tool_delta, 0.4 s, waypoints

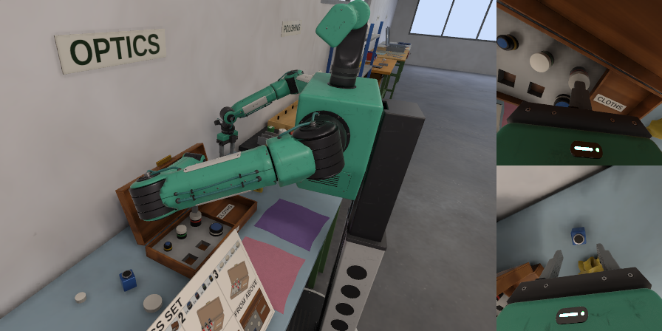R -68 700 1384, -1 100 0, 62 1 78, 68. L -166 732 949, 0 100 0, 18 0 98, 0. Base. Camera 829, 3 48 88, 100 -6 0

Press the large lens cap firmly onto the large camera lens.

R501500500 L500499516500499500501 B500500500
